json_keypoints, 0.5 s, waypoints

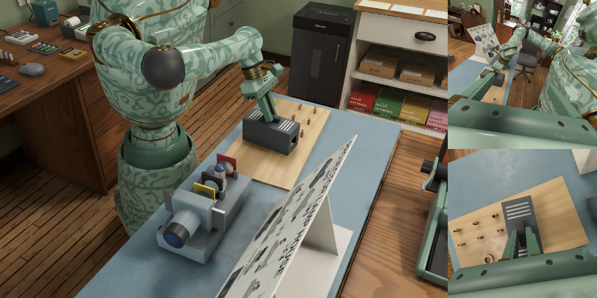R 525 -94 106, 41 -2 -91, -7 -100 0, 15. L 368 194 356, -1 -95 -30, -100 0 3, 110. Base. Camera 896 -989 737, -40 68 -62, 87 50 -1
{"right": {"points": [475.5, -91.1, 215.1, 525.8, -76.3, 105.7, 523.5, -111.4, 105.5]}, "left": {"points": [368.9, 308.1, 392.3, 303.2, 193.5, 358.1, 433.1, 193.9, 353.9]}, "base": [0.0, 0.0, 0.000]}

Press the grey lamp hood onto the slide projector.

{"right": {"points": [491.9, -121.5, 273.5, 541.5, -129.7, 164.1, 533.9, -148.5, 164.0]}, "left": {"points": [368.1, 308.0, 392.3, 302.4, 193.4, 358.1, 432.3, 193.9, 354.0]}, "base": [-0.1, 0.4, -0.001]}
